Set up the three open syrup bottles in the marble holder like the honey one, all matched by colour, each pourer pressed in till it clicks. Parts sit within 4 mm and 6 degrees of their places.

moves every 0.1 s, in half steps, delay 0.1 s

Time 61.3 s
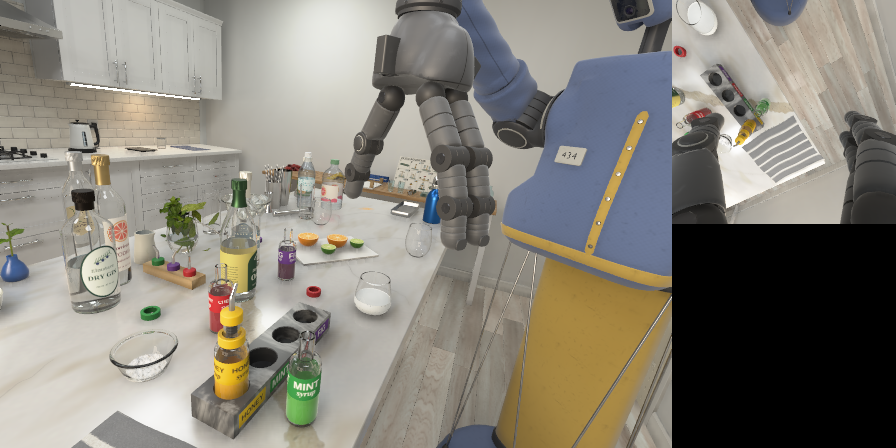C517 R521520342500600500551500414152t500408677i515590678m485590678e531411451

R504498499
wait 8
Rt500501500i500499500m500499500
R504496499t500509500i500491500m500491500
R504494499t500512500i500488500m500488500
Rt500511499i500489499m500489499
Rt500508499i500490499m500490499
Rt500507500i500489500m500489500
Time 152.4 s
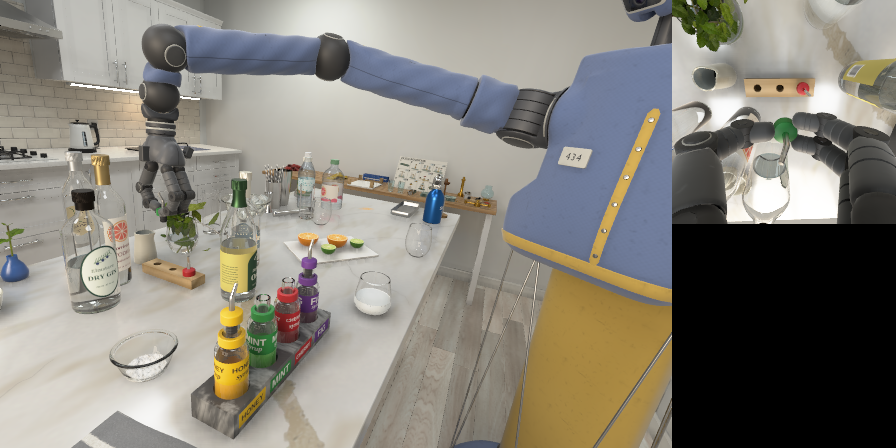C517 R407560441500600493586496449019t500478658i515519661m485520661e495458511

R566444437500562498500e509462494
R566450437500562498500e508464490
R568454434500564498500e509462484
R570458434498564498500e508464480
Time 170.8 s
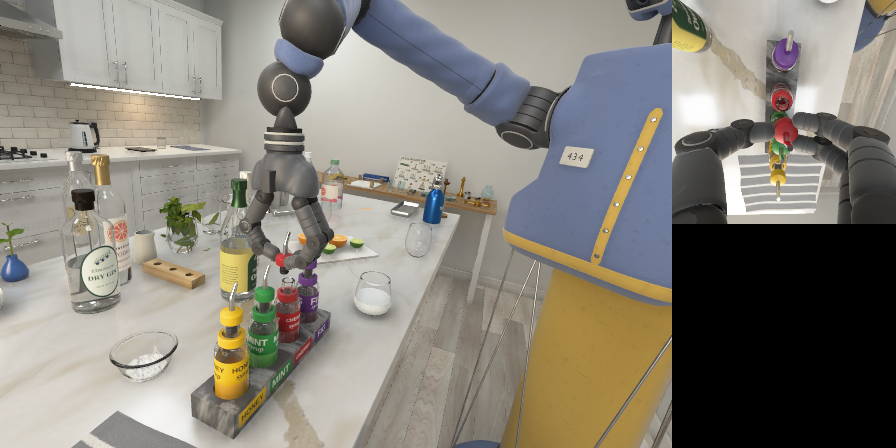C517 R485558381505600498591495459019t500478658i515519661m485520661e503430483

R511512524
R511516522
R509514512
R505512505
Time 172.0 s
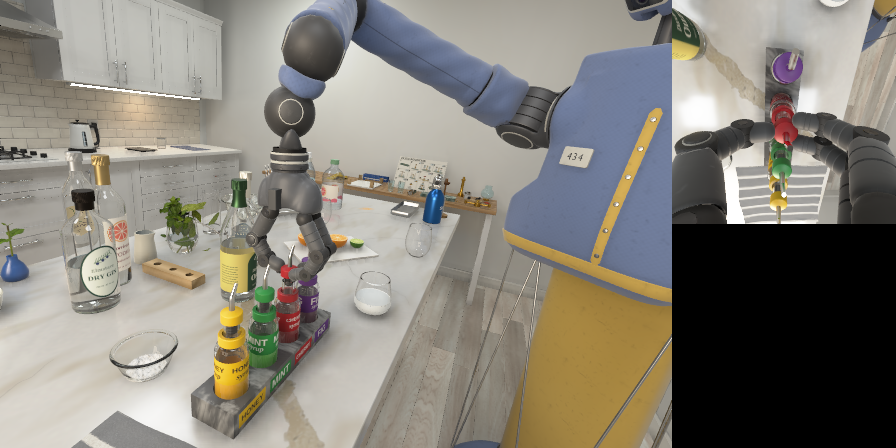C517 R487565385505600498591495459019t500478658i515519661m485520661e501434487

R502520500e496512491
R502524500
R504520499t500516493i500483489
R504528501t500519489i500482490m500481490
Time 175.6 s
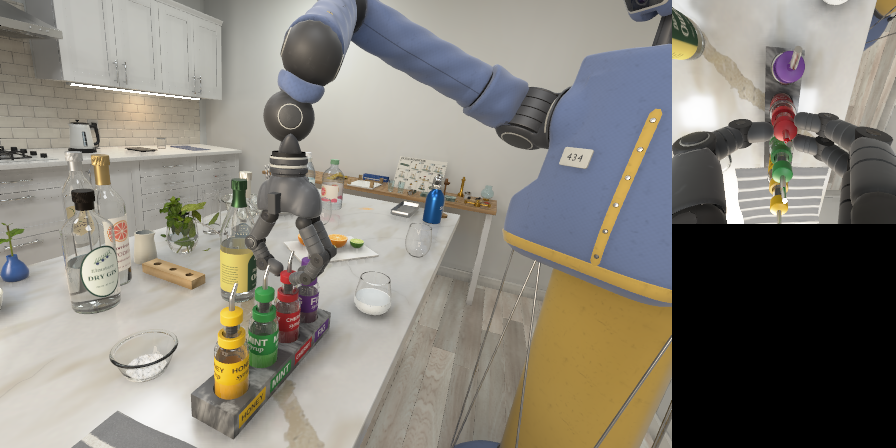C517 R487566385505600498591495459024t500476658i515521661m485523661e501435486

R506422501i500512499m500510499e518460508
R519418504502500502500
R537422508503500503500t500498500i500504499
R550426512503500503500i500501500
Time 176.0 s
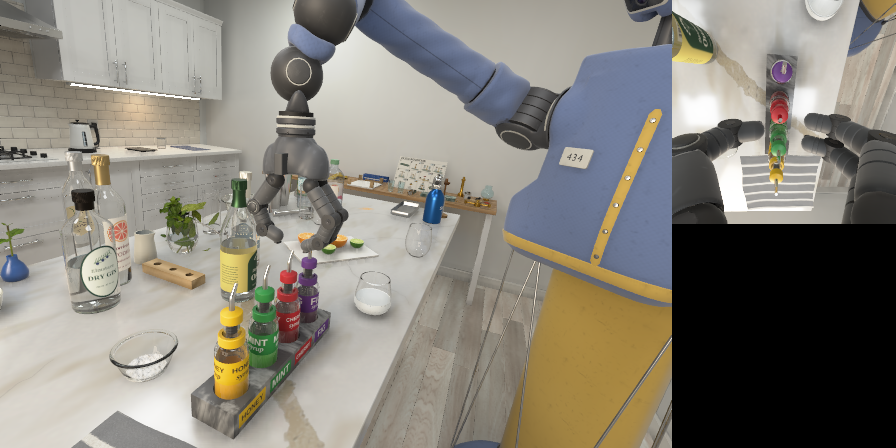C517 R490548387503600498591496459046t500465659i515534660m485534660e506423490

R557432516503500503500e523458520
R554444515503500503500e522462516
R545460511502500502500
R532484505
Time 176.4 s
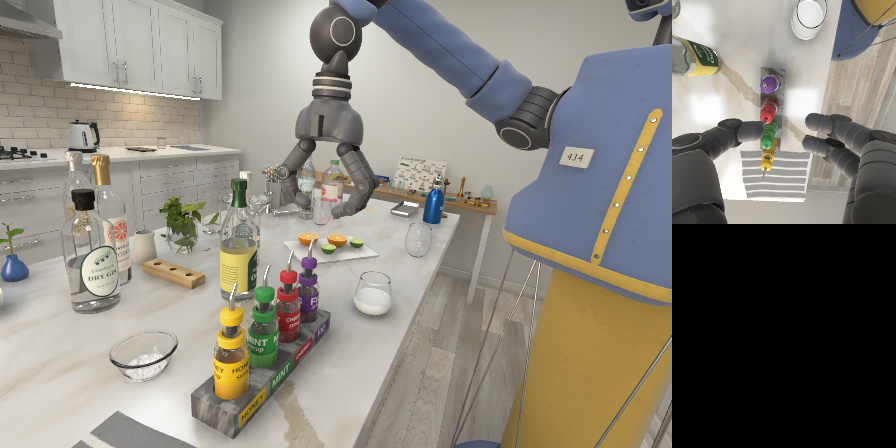C517 R501536390500600500591500459046t500465659i515534660m485534660e511415495

R519504502502500500500
R511510502
hold
hold
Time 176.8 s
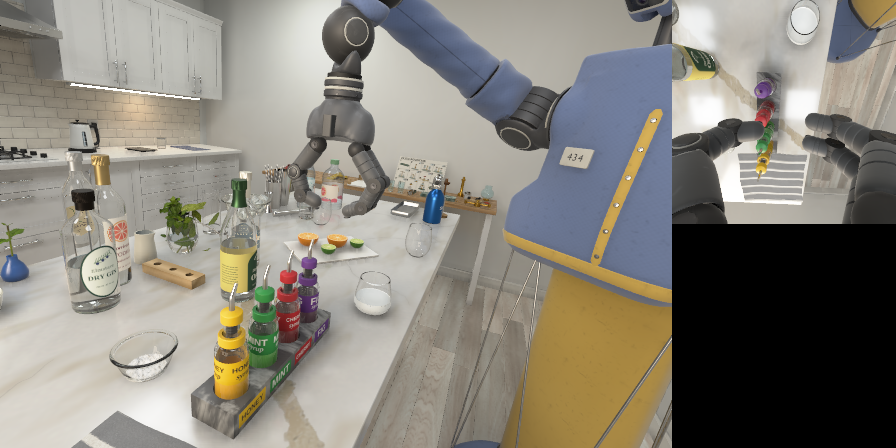C517 R503537391500600500591500459046t500465659i515534660m485534660e511415494

hold
hold
hold
hold
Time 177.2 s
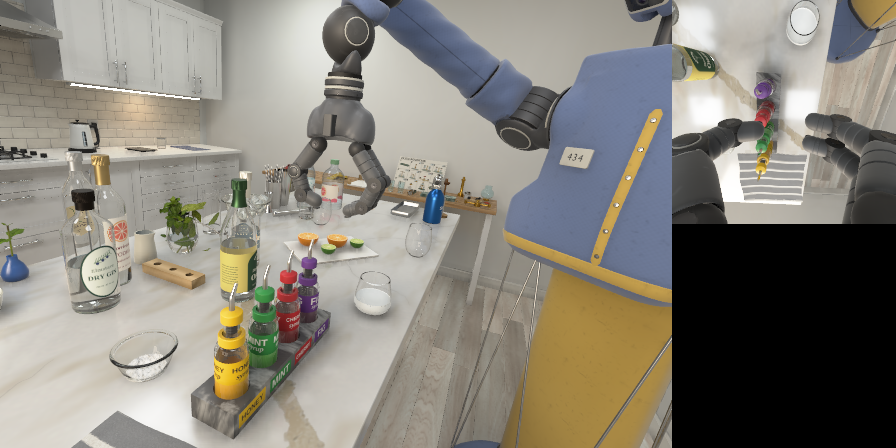C517 R503537391501600500591500459046t500465659i515534660m485534660e511415495

hold
hold
hold
hold
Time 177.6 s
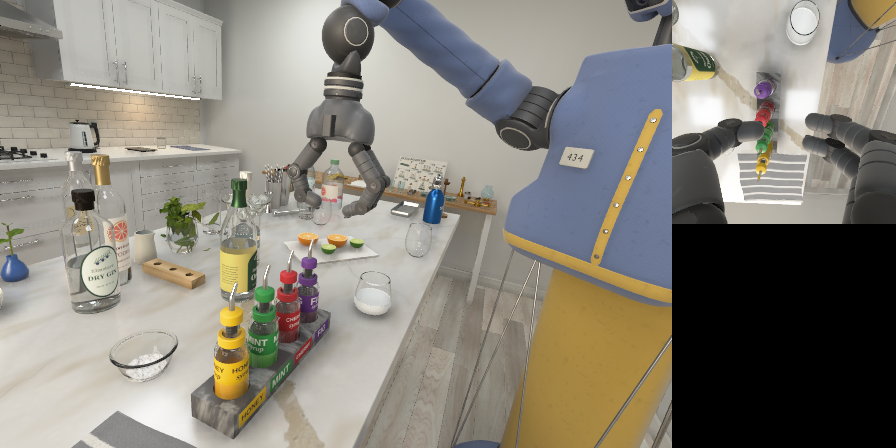C517 R503537391501600500591500459046t500465659i515534660m485534660e511415494

hold
hold
hold
hold
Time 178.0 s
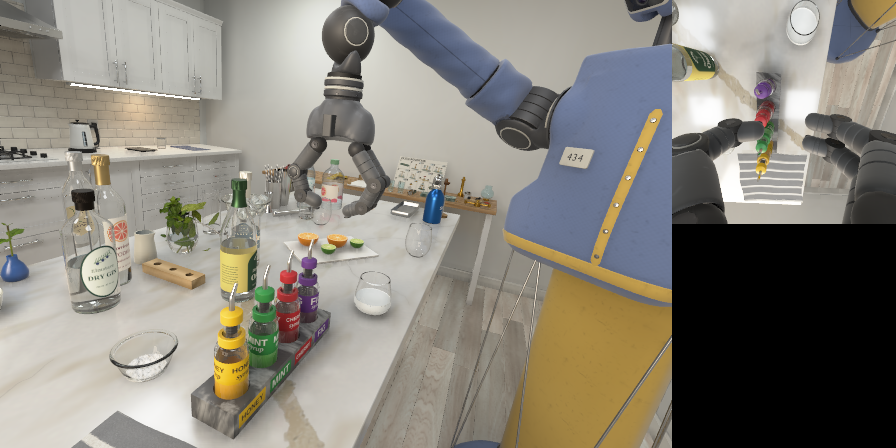C517 R503537391501600500591500459046t500465659i515534660m485534660e511415495

done
